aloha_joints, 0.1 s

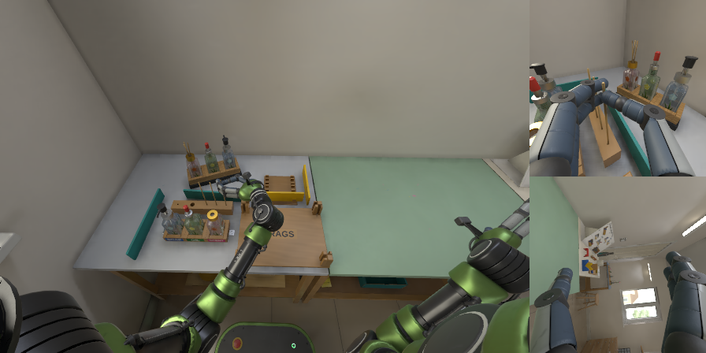R joints 53 0 141 0 -88 0, 393 -625 288, 61 -79 4, -2 3 100, 126, tips 0 -75 146, 12 74 147, -12 74 147. L joints -33 6 107 -67 -62 150, 588 163 185, 46 88 -11, 88 -47 -7, 0, tips 0 -12 133, 12 -22 148, -12 -23 148. Torso joints 506. Base. Camera 111 1 749, 66 2 -75, 3 -100 0
[-0.574, 0.103, 1.864, -1.171, -1.077, 2.619, 0.00, 0.000, -0.012, 0.133, 0.012, -0.022, 0.148, -0.012, -0.023, 0.148, 0.918, -0.008, 2.454, 0.009, -1.535, -0.004, 1.00, 0.000, -0.075, 0.146, 0.012, 0.074, 0.147, -0.012, 0.074, 0.147, 0.506, 0.000, 0.000, 0.000]

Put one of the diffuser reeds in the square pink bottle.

[-0.570, 0.137, 1.933, -1.115, -1.130, 2.515, 0.00, 0.000, -0.015, 0.131, 0.012, -0.018, 0.147, -0.012, -0.019, 0.148, 0.918, -0.008, 2.454, 0.009, -1.535, -0.004, 1.00, 0.000, -0.075, 0.146, 0.012, 0.074, 0.147, -0.012, 0.074, 0.147, 0.506, 0.000, 0.000, 0.000]
